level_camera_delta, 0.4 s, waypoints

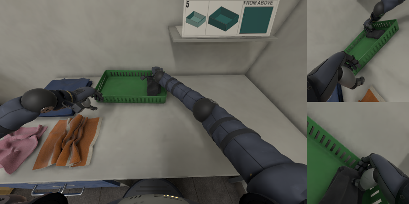R 6 500 690, -5 90 44, -11 -44 89, 30, tips 15 25 125, 21 71 125, 4 70 125, -12 68 122, -28 68 109. L -271 407 344, 6 98 20, -31 21 -93, 31, tips 15 -24 124, 21 -70 125, 4 -70 125, -12 -70 121, -28 -72 109. Base. Head 0 49. Camera 922, 0 75 66, 100 0 0

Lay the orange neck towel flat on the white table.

R500497500500500500498t500500500i499498500m500499500r500501500l501502500 L500500500500500500501t500500500i500500500m500500500r500500500l501500500 B500500500
